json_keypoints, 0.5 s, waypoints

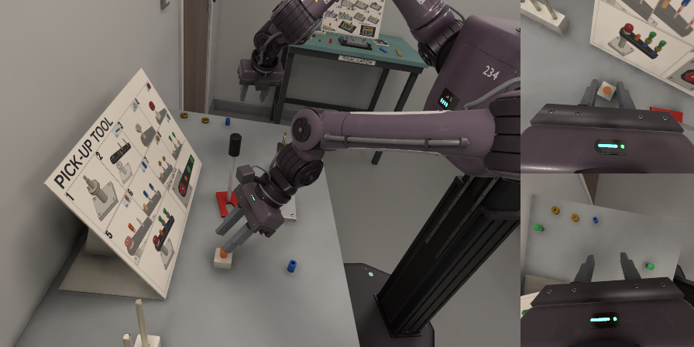R 549 -271 174, 6 -42 -91, -99 -12 0, 48. L 631 169 78, 58 15 -80, 26 -96 0, 34. Base. Camera 684 591 584, -18 -77 -62, -98 11 14
{"right": {"points": [542.5, -221.1, 283.2, 582.8, -266.9, 174.4, 515.7, -275.3, 174.2]}, "left": {"points": [562.3, 150.6, 174.8, 638.4, 142.8, 78.5, 624.1, 195.1, 78.2]}, "base": [0.0, 0.0, 0.000]}

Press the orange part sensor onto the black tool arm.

{"right": {"points": [548.7, -309.0, 304.7, 618.1, -335.7, 204.6, 567.2, -380.2, 204.1]}, "left": {"points": [561.4, 150.2, 175.1, 637.5, 142.5, 78.7, 623.3, 194.9, 78.5]}, "base": [-0.1, 0.1, 0.000]}
